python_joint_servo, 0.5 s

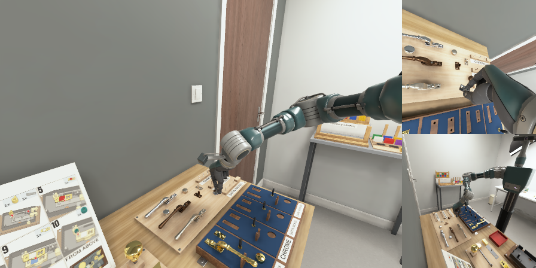R joints 65 53 -89 106 38 -83 100, 520 -236 83, -10 2 -99, 77 -64 -9, 0, tips 15 40 124, 16 55 126, 6 44 65, -10 43 57, -22 42 52. Torso joints 835. Base. Camera 302 313 484, 45 -84 -30, -88 -48 1
arm.servo_j([1.132, 0.927, -1.561, 1.855, 0.660, -1.453, 1.749])
arm.gripper.move(0.000)
arm.move_thumb(0.015, 0.040, 0.124)
arm.move_index(0.016, 0.055, 0.126)
arm.move_middle(0.006, 0.044, 0.065)
arm.move_ring(-0.010, 0.043, 0.057)
arm.move_little(-0.022, 0.042, 0.052)
torso.move(0.835)
base.move(0.000, 0.000, 0.000)

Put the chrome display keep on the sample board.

arm.servo_j([1.094, 0.847, -1.479, 1.815, 0.810, -1.705, 2.032])
arm.move_thumb(0.016, 0.047, 0.122)
arm.move_index(0.017, 0.049, 0.123)
arm.move_middle(0.006, 0.044, 0.064)
arm.move_ring(-0.010, 0.042, 0.057)
arm.move_little(-0.021, 0.041, 0.052)
